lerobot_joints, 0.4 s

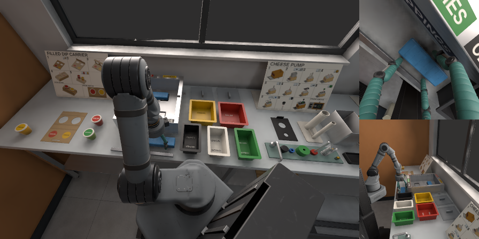R joints -49 90 25 136 -5 17 94, 373 -62 30, 4 -4 -100, 67 -74 6, 95. Torso joints 732. Base. Head -42 52. Camera -4 118 740, 46 -41 -79, -67 -74 0
{"j1.pos": -49.2, "j2.pos": 89.8, "j3.pos": 25.2, "j4.pos": 136.5, "j5.pos": -4.9, "j6.pos": 17.3, "j7.pos": 93.7, "grip.pos": 74, "t1.pos": 732.3, "forward.pos": 0.0, "left.pos": 0.0, "turn_left.pos": 0.0, "pan.pos": -42.0, "tilt.pos": 51.7}

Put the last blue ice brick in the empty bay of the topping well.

{"j1.pos": -49.4, "j2.pos": 90.0, "j3.pos": 25.4, "j4.pos": 136.7, "j5.pos": -4.6, "j6.pos": 16.6, "j7.pos": 93.8, "grip.pos": 74, "t1.pos": 730.8, "forward.pos": -0.2, "left.pos": -0.1, "turn_left.pos": 0.0, "pan.pos": -42.2, "tilt.pos": 51.8}
